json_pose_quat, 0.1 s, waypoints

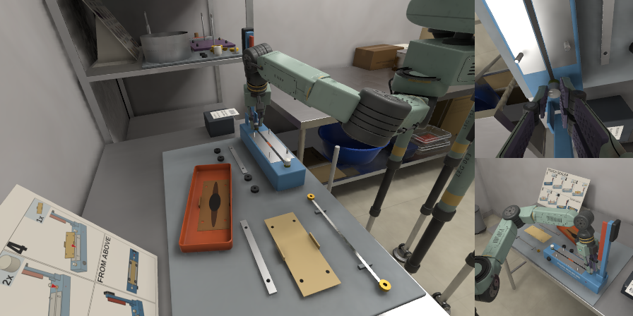R 685 -126 908, 1 -31 -95, 100 2 0, 17. Base. Camera 749 674 1281, 2 -84 -55, -100 2 -6
{"arm": {"position": [0.685, -0.126, 0.908], "rotation": [0.112, 0.690, 0.707, -0.109], "gripper": 0.017}, "base": [0.000, 0.000, 0.000]}

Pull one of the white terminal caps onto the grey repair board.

{"arm": {"position": [0.685, -0.126, 0.914], "rotation": [0.111, 0.691, 0.707, -0.107], "gripper": 0.000}}
